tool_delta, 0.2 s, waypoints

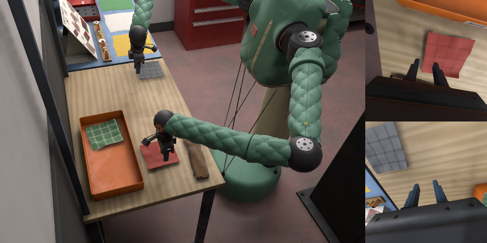R -186 1022 1362, -7 100 3, 31 5 -95, 34. L -22 1080 843, 0 100 1, -31 -1 95, 34. Base. Camera 2011, 4 72 70, 100 -5 0

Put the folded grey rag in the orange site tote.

R538418512500501500500 L500500500499499500500 B500500500
